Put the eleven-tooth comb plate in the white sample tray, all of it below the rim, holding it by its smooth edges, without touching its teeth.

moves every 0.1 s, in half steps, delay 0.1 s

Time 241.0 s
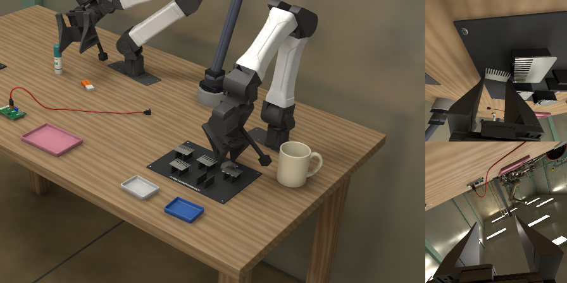C531 R413724747462516409588476459075 L532754647477591534420502440044

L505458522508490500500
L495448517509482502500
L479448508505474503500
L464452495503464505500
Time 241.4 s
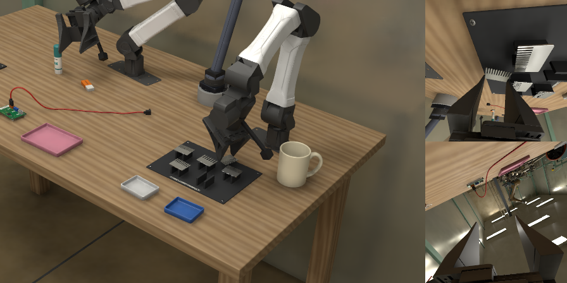C531 R413724747462516409588476459075 L530747648474591532424501435044

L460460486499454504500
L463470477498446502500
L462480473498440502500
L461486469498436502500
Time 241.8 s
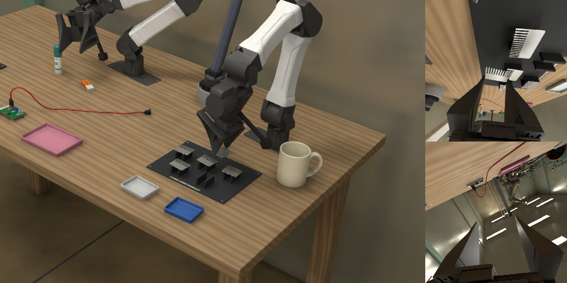C531 R413724747462516409588476459075 L525743646466591525439499421044

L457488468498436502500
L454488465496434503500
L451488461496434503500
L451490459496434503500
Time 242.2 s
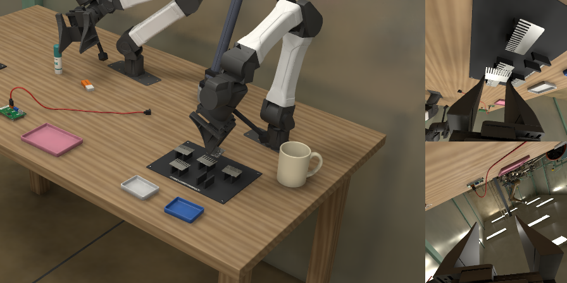C531 R413724747462516409588476459075 L520741643461591516459499409044

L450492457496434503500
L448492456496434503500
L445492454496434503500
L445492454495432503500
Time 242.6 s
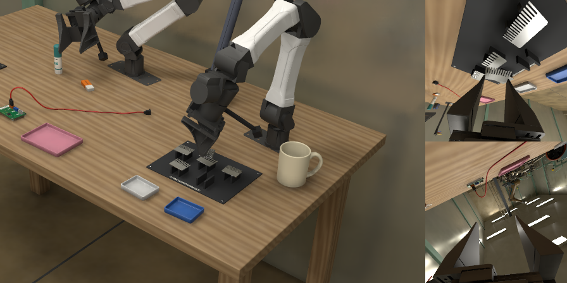C531 R413724747462516409588476459075 L514741638458591505485498401044

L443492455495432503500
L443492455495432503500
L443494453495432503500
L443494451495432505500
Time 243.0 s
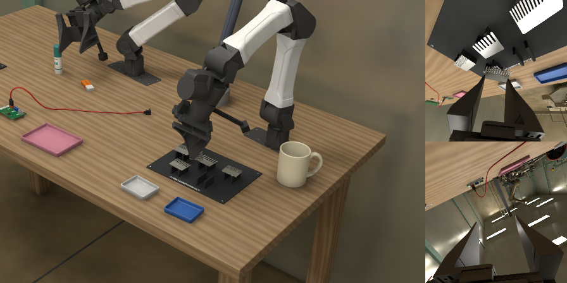C531 R413724747462516409588476459075 L506740633458590492513497401044

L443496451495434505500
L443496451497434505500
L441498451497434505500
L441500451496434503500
